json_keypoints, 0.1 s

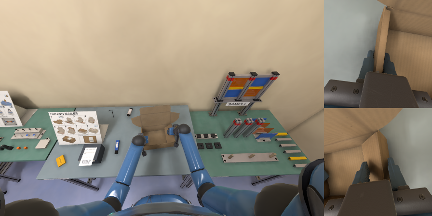R 558 -97 64, 45 23 -86, 9 -97 -22, 40. L 533 118 23, 51 2 -86, 6 -100 2, 20. Base. Camera 102 -5 870, 66 -3 -75, -5 -100 0
{"right": {"points": [504.1, -124.8, 167.1, 555.3, -67.3, 70.2, 560.9, -125.9, 57.2]}, "left": {"points": [471.6, 115.8, 126.8, 533.7, 97.9, 23.8, 531.3, 137.5, 23.1]}, "base": [0.0, 0.0, 0.000]}

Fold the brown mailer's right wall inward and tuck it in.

{"right": {"points": [499.2, -108.0, 150.7, 557.2, -64.3, 50.6, 562.6, -123.6, 45.7]}, "left": {"points": [471.2, 116.6, 109.7, 536.1, 100.0, 8.2, 533.2, 139.6, 7.7]}, "base": [0.0, -0.1, 0.000]}
